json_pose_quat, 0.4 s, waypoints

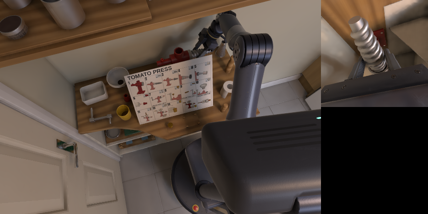R 591 -24 162, 0 50 -87, -100 0 0, 48. Base. Camera -20 281 974, 41 -4 -91, -25 -97 -7
{"arm": {"position": [0.591, -0.024, 0.162], "rotation": [0.180, -0.682, 0.685, 0.182], "gripper": 0.048}, "base": [0.000, 0.000, 0.000]}

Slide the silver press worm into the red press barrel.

{"arm": {"position": [0.591, -0.013, 0.164], "rotation": [0.182, -0.681, 0.685, 0.184], "gripper": 0.038}}
